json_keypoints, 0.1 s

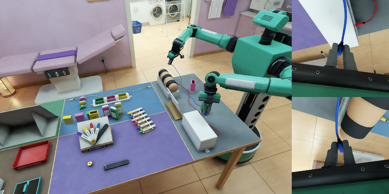R 616 -373 1032, 16 -29 -94, 88 48 0, 13. L 673 281 1033, 18 29 -94, -84 54 0, 13. Base. Camera 1194 844 1732, -20 -75 -63, -95 30 -5
{"right": {"points": [597.4, -337.9, 1145.6, 602.1, -381.0, 1032.5, 630.7, -365.4, 1032.5]}, "left": {"points": [651.1, 246.7, 1145.9, 659.5, 289.7, 1033.0, 687.0, 272.1, 1033.0]}, "base": [0.0, 0.0, 0.000]}

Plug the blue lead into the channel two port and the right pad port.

{"right": {"points": [584.5, -337.8, 1110.9, 598.1, -377.0, 997.9, 614.9, -366.1, 997.9]}, "left": {"points": [631.9, 248.6, 1111.9, 648.8, 286.7, 999.0, 664.8, 274.7, 999.1]}, "base": [0.1, 0.0, 0.000]}
